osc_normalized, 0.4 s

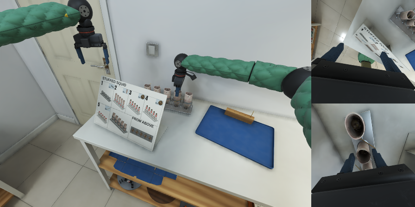R 896 -147 127, 0 0 -100, -94 34 0, 52. L 806 300 374, 0 0 -100, 0 -100 0, 110. Base. Camera 153 2 640, 77 0 -63, 0 -100 0

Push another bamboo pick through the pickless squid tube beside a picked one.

[-0.002, 0.005, 0.245, 0.000, 0.000, 0.000, 0.05, -0.002, 0.000, 0.001, 0.000, 0.000, 0.000, -1.00, 0.000, 0.000, 0.000]
